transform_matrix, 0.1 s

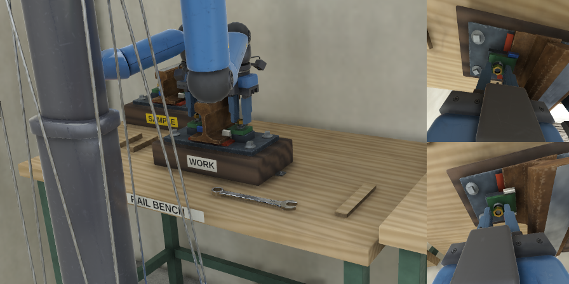R 388 -156 146, 0 0 -100, 22 98 0, 28. L 418 -11 146, 0 0 -100, -21 -98 0, 28. Base. Camera -1060 -743 631, 86 40 -33, 40 -91 -8
right matrix: -0.975 0.221 -0.001 0.388 0.221 0.975 -0.001 -0.156 0.000 -0.001 -1.000 0.146; gripper: 0.028
left matrix: 0.978 -0.207 -0.004 0.418 -0.207 -0.978 0.004 -0.011 -0.005 -0.003 -1.000 0.146; gripper: 0.028
base: 0.000 0.000 0.000

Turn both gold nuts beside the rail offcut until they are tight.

right matrix: -0.989 0.149 -0.001 0.388 0.149 0.989 -0.001 -0.156 0.001 -0.001 -1.000 0.145; gripper: 0.012
left matrix: 0.991 -0.136 -0.004 0.418 -0.136 -0.991 0.004 -0.011 -0.005 -0.003 -1.000 0.146; gripper: 0.014
